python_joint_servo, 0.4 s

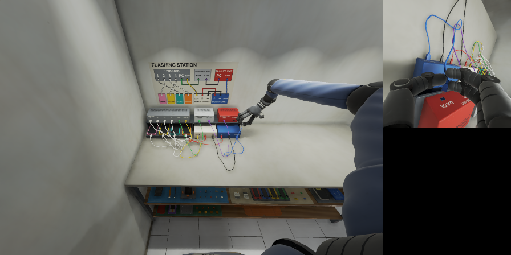R joints 95 55 -114 65 -65 50 11, 845 -505 146, -3 64 -76, -7 76 64, 0, tips 0 -13 158, 15 6 158, -15 12 161. Torso joints 758. Base. Camera 141 -22 763, 75 -11 -65, -15 -99 -1
arm.servo_j([1.658, 0.959, -1.983, 1.136, -1.133, 0.872, 0.186])
arm.gripper.move(0.000)
arm.move_thumb(0.000, -0.013, 0.158)
arm.move_index(0.015, 0.006, 0.158)
arm.move_middle(-0.015, 0.012, 0.161)
torso.move(0.758)
base.move(0.000, 0.000, 0.000)

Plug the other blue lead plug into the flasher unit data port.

arm.servo_j([1.428, 0.996, -1.781, 1.005, -0.994, 1.200, 0.237])
arm.move_thumb(0.000, -0.004, 0.153)
arm.move_index(0.015, 0.002, 0.156)
arm.move_middle(-0.015, 0.003, 0.156)
torso.move(0.760)
